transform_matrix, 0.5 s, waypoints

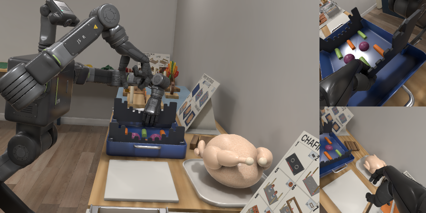R 421 -291 1181, 0 1 -100, 90 43 0, 32, tips 15 23 124, 24 70 125, 7 70 125, -10 41 66, -22 39 59. L 406 305 900, -18 32 -93, 9 95 31, 0, tips 16 -53 121, 21 -59 126, 5 -46 121, -12 -46 119, -27 -55 109. Base. Camera 574 -1347 1349, -6 98 -21, 99 8 8
right matrix: -0.426 0.905 0.001 0.421 0.905 0.426 0.006 -0.291 0.005 0.004 -1.000 1.181; gripper: 0.032; thumb: 0.015 0.023 0.124; index: 0.024 0.070 0.125; middle: 0.007 0.070 0.125; ring: -0.010 0.041 0.066; little: -0.022 0.039 0.059
left matrix: -0.980 0.089 -0.181 0.406 0.026 0.947 0.321 0.305 0.200 0.310 -0.930 0.900; gripper: 0.000; thumb: 0.016 -0.053 0.121; index: 0.021 -0.059 0.126; middle: 0.005 -0.046 0.121; ring: -0.012 -0.046 0.119; little: -0.027 -0.055 0.109
base: 0.000 0.000 0.000

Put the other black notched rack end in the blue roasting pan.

right matrix: -0.426 0.905 0.002 0.421 0.905 0.426 0.006 -0.291 0.004 0.004 -1.000 1.181; thumb: 0.015 0.022 0.124; ring: -0.010 0.041 0.065
left matrix: -0.979 0.089 -0.181 0.405 0.027 0.947 0.320 0.304 0.200 0.308 -0.930 0.896; thumb: 0.018 -0.073 0.109; index: 0.020 -0.033 0.114; middle: 0.004 -0.043 0.120; little: -0.027 -0.053 0.109
